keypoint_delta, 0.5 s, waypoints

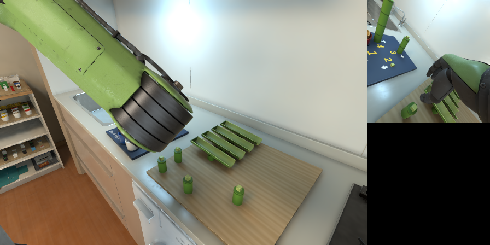R -45 374 657, 12 98 17, 35 -20 92, 49, tips 15 15 124, 21 79 126, 4 79 126, -12 79 122. Base. Camera 532, -1 48 88, 100 3 0

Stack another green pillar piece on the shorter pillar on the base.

R514557470489501502482502505t500500500i500500500m500500500r500500500 B500500500
